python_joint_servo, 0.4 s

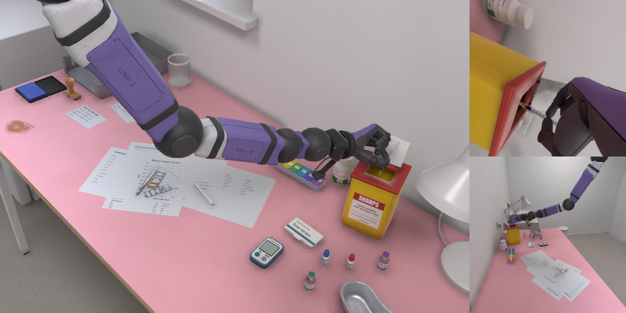R joints 23 21 56 -2 -3 -79, 639 -286 973, 48 -81 -34, 86 51 -1, 0, tips 17 39 104, 19 54 103, 7 32 72, -8 30 66, -17 31 58. Torso joints 456. Base. Camera -314 -665 1732, 56 53 -63, 71 -70 4
arm.servo_j([0.393, 0.375, 0.971, -0.027, -0.051, -1.371])
arm.gripper.move(0.000)
arm.move_thumb(0.017, 0.039, 0.104)
arm.move_index(0.019, 0.054, 0.103)
arm.move_middle(0.007, 0.032, 0.072)
arm.move_ring(-0.008, 0.030, 0.066)
arm.move_little(-0.017, 0.031, 0.058)
torso.move(0.456)
base.move(0.000, 0.000, 0.000)

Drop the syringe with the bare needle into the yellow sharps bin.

arm.gripper.move(0.006)
arm.move_thumb(0.017, 0.026, 0.105)
arm.move_index(0.017, 0.069, 0.105)
arm.move_middle(0.007, 0.033, 0.075)
arm.move_ring(-0.008, 0.029, 0.070)
arm.move_little(-0.017, 0.031, 0.062)
